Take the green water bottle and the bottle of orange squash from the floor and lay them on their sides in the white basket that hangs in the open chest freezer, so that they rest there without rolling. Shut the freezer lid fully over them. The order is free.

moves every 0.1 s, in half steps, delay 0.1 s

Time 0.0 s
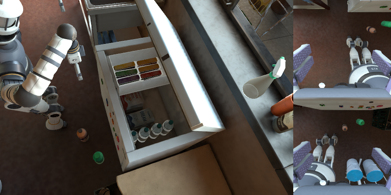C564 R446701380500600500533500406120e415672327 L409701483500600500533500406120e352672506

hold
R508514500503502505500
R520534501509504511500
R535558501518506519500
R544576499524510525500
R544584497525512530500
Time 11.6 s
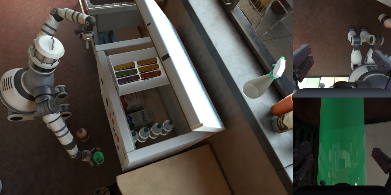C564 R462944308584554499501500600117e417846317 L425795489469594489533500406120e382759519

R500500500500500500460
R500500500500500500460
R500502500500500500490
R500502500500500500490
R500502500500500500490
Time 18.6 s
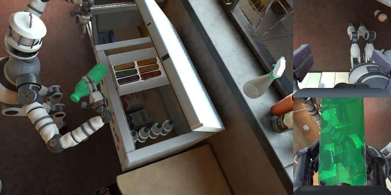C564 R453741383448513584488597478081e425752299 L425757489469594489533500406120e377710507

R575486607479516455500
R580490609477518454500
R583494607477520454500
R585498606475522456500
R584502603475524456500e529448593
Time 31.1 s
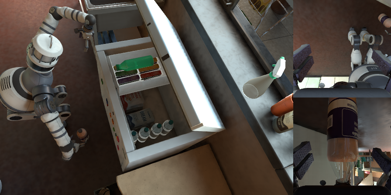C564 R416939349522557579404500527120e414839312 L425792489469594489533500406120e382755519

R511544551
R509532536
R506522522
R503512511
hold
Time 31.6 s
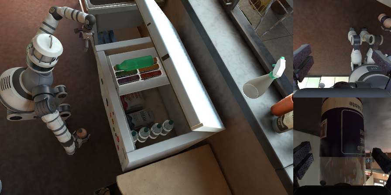C564 R419948359522557579404500527120e412848322 L425792489469594489533500406120e382755519

hold
R500500500500500500460
R500500500500500500460
R500500500500500500460
hold
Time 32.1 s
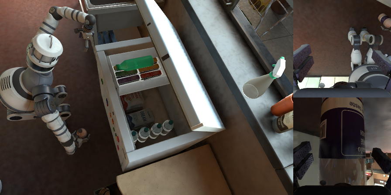C564 R419948360522557579404500527120e412849323 L425792489469594489533500406120e382755519

hold
R500500500500500500460
R500500500500500500460
R500500500500500500490
R500500500500500500490
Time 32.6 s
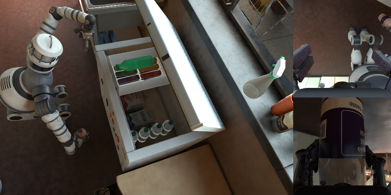C564 R419948360523557579404500527082e412849323 L425792489469594489533500406120e382755519

R500500500500500500490
hold
hold
hold
hold
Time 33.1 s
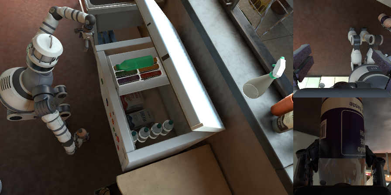C564 R419948359522557579404500527082e412849323 L425792489469594489533500406120e382755519

hold
R502498501 L500496500
R502488501e498488499 L498488499e497484497
R504476501e496474499 L498474499e493468494
R504458501e494460500 L498462499e490450491
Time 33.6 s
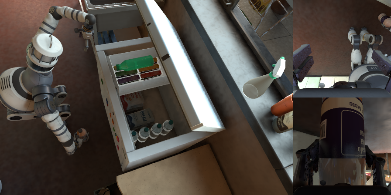C564 R419947360522557579404500527082e412848323 L425791489469594489533500406120e382754518

R502444499501500498500e498446491 L498452499501500498500e489440487
R501434498e504434485 L498442499e488430482
R501438498e502438486 L500444500e490434483
R501444498e498446491 L500450500e492436483
R500448500e495450497 L500454500e494440484
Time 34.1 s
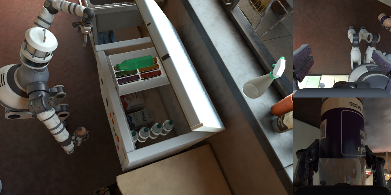C564 R420934360523557579404501527082e412835321 L425778489470595489533500406120e379739515

R500450500e497452497 L499454502e493440486
R500450500e497450497 L499454502e493442486
R500450500e497452495 L500454500e493442486
R499450498e498450493 L500454500e494442484
R499450498e500452494 L500454500e496444484
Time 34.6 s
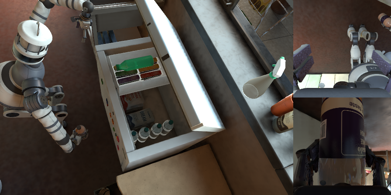C564 R420923360523557579404501527082e410824321 L425766489469595489533500406120e378725511

R499452498e500452494 L500456500e496446484
R500452500e499454496 L500456500e495446486
R501452498e499454496 L499456502e496444484
R501452498e499454498 L500456500e496444484
R499452498e499452496 L500456500e496442482
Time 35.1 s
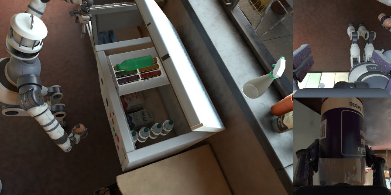C564 R420911360523557579404501527082e410812320 L425755489469595489533500406120e377711507

R496454499e497454497 L500458500500500500500e497440481
R496460499e491460502 L499464502e497442481
R497470497e488470507 L499476502500500500500e498452485
R495484497499500502500e490488508 L500490500e500476492
Re495496503 Le503492497
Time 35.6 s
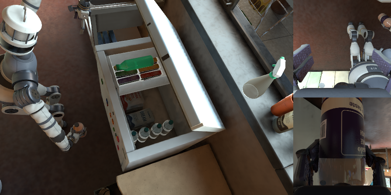C564 R419903359523557579404500527082e407803322 L425747489469594489533500406120e376696503

L500500500500500500500
hold
hold
R501496498
R503486497502498499500
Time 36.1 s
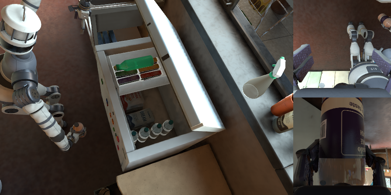C564 R419903359522557579404500527082e407803322 L425747489469594489533500406120e376696503

R512462493508492494500
R523432490513486489500
R531404486519480484500
R535384485522478479500
R535374485525478478500
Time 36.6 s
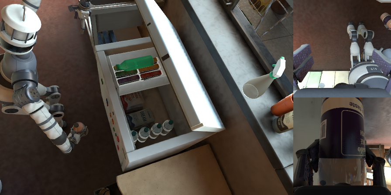C564 R423889357518549585402506518082e413796316 L425747489469594489533500406120e376696503

R533374486525478478500
R530372487525476476500
R528372489525476476500
R523374490523478475500
R523372492524478473500
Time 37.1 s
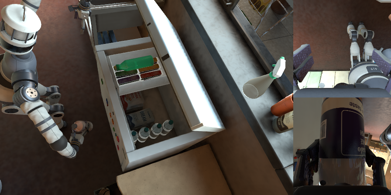C564 R431860354508530595403523501082e420777305 L425747489469594489533500406120e376696503

R522372494524478471500
R522370496524478471500
R519370497523478469500
R516372496523478469500
R515374498523478469500
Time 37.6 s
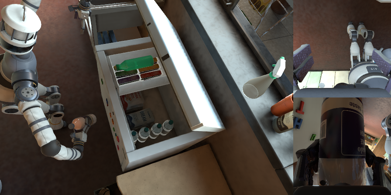C564 R435830352494515599412546488082e416759295 L425747489469594489533500406120e376696503

R514372502521476466500
R512374503518476465500
R509374505516478465500
R509376505514478464500
R509378506512478464500
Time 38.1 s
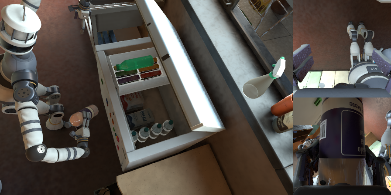C564 R438800352476508597432570478082e404750288 L425747489469594489533500406120e376696503

R508378508508480463500
R506382510506482462500
R505384512504482462500e489490495
R507390514502482461500
R509394519500484461500
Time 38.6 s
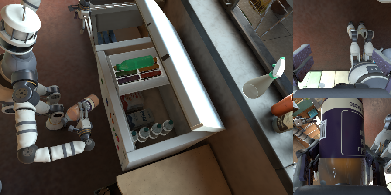C564 R440772354463517591462587468082e397748285 L425747489469594489533500406120e376696503

R512400524496486460500
R517406527494490461500
R525414532492492461500
R533424538492494461500
R543432547490498460500
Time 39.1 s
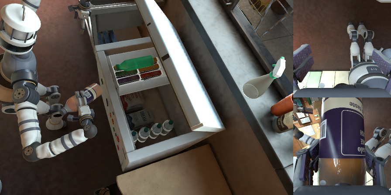C564 R444750361463539585496590457082e403745287 L425747489469594489533500406120e376696503

R552444551488500461500e562474531
R561452558486502461500e564474538
R568464562485504463500
R575468568485506463500
R580474571483508462500
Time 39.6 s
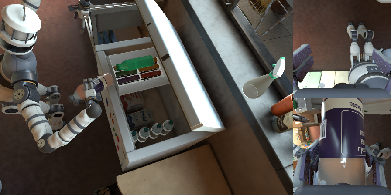C564 R459739374479561577522579443082e420737296 L425747489469595489533500406120e376696503

R584480572483510462500
R586486573481510462500
R588492573481510464500
R591496576479512463500
R589500576479512463500e537468578
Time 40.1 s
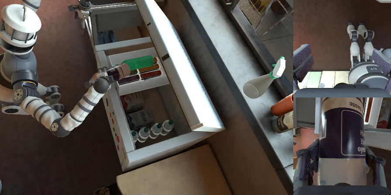C564 R480736392504577564538558428082e434726313 L425747489469594489533500406120e376696503

R589502576479514463500
R589508576479514463500
R590512574479514463500
R586520571478512465500
R585528569476514465500e517492598
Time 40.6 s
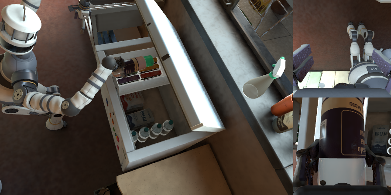C564 R502739410531584544541530414082e443717335 L425747489469594489533500406120e376696503

R583540568476514465500
R580556565478512467500
R570570554479510471500
R559586543482510476500
R549598534486508484500
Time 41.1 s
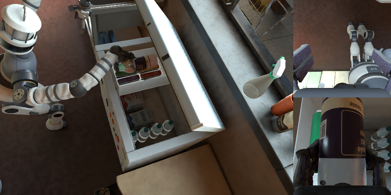C564 R521754426554581522535502406082e446719361 L425747489469594489533500406120e376696503

R537606523490504491500e510564546 Le500500500
R528612512e511562528
R520616503499500498500e511560513
R513608497500500500500e509556506
R505594495499500502500
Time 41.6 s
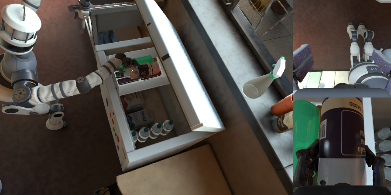C564 R529785431556581516533496406082e449736374 L425747489469594489533500406120e376696503

R503570495
R503550495499500498500
R503536497
R501524498
R498514499499500498500
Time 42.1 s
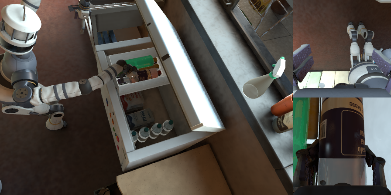C564 R529798430555582515532495406082e449743375 L425747489469594489533500406120e376696503

hold
R499504498
hold
hold
R501510498500500500514
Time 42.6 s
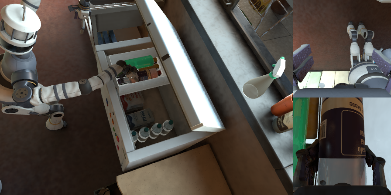C564 R529799430556582515533495406082e449743376 L425747489469594489533500406120e376696503

R501510498500500500512
hold
hold
hold
hold
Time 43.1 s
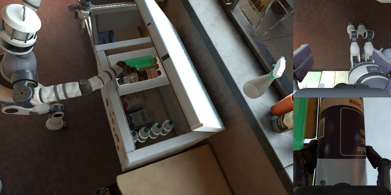C564 R529800430556582515533495406095e449744375 L425747489469594489533500406120e376696503

hold
hold
hold
hold
R501478502
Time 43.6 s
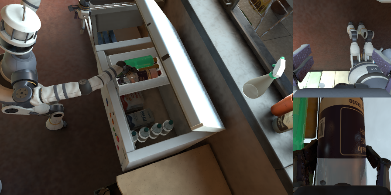C564 R529800430556582515533495406094e449744375 L425747489469594489533500406120e376696503

R501452502
R491418502
R480398499498500501460e500444477
R469388492499500502460e501438465 Le501500498
R466388487500498500460
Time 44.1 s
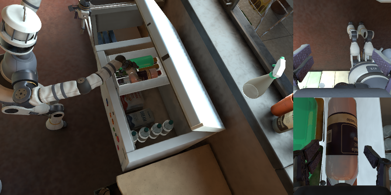C564 R527784430556582514533494406094e449736373 L425747489469594489533500406120e376697503

R473376484505498497500
R476390481509496496500
R487384480515492490460e494454438
R494384478521488485460
R503394474522486479460
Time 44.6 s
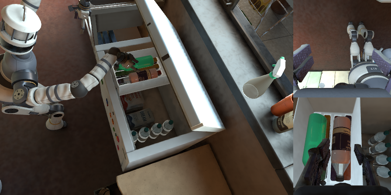C564 R521755426560577523537500407054e447721361 L425747489469594489533500406120e376696503

R509404473525486476460
R514416471524486471460
R516422471525488469478e493510426
R516426471523490467500e494516432
R516428471523492467500e491514440
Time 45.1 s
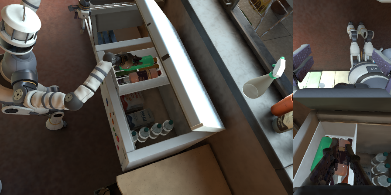C564 R524731419573551545548508413014e444718339 L425747489469594489533500406120e376696503

R512424470521494466500
R509416467520498464500
R504406464518502463500
R497398464516506463500
R489388464514510464500
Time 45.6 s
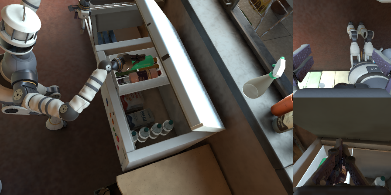C564 R526712411583523551551506414000e441719330 L425747489469594489533500406120e376696503

R483388464510512470500e488490482
R476386465509514473500
R472390466509516475500
R467388468506518477500
R463394469506518479500
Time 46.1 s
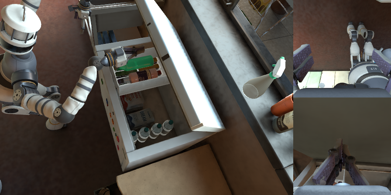C564 R520684403591498542542501409000e437715325 L425747489469594489533500406120e376696503

R466410474505516483500
R470430480506512487500e494484507
R482458489504508493500e500496506
hold
hold
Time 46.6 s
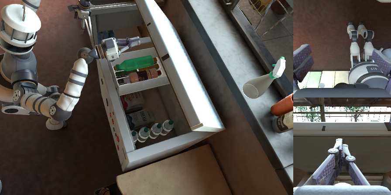C564 R513667398594486533533500406000e435710326 L425747489469594489533500406120e376696502

hold
R500500500
R500494500e493490496 L500494500
R497478497501500498500e483464493 L500480500e498478491
R492456498e471436492 L498460499501500498500e493450479
